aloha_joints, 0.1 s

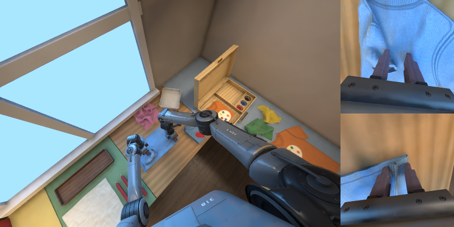R joints 49 6 -95 43 -75 -14 19, 363 -127 27, -34 -13 -93, -88 -31 37, 32. L joints 4 -10 -4 68 -6 -92 -58, 355 106 28, -34 -12 -93, 88 31 -37, 32. Torso joints 622. Base. Head -25 67. Camera 214 -24 952, 36 -17 -92, -42 -91 0
[0.069, -0.168, -0.063, 1.192, -0.112, -1.614, -1.013, 0.34, 0.859, 0.104, -1.658, 0.748, -1.303, -0.252, 0.328, 0.34, 0.622, 0.000, 0.000, 0.000, -0.429, 1.162]

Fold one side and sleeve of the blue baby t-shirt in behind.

[0.014, -0.126, -0.151, 1.278, -0.094, -1.542, -0.967, 0.35, 0.844, 0.218, -1.644, 0.967, -1.217, -0.348, 0.394, 0.34, 0.622, 0.000, 0.000, 0.000, -0.429, 1.162]
